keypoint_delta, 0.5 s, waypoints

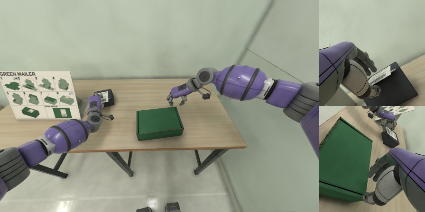R 97 428 421, 2 98 17, -99 0 11, 34, tips 15 22 124, 23 72 126, 6 71 126, -10 41 66. L -382 487 505, -25 65 72, 22 76 -61, 30, tips 15 -24 124, 24 -70 125, 6 -70 125, -10 -40 66. Base. Camera 571, 0 73 69, 100 0 0

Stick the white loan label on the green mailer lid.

R500500500504501500495501501t500500500i500500500m500500500r500500500 L500500500496489508502511490t500493500i500508500m500509500r500501500 B500500500
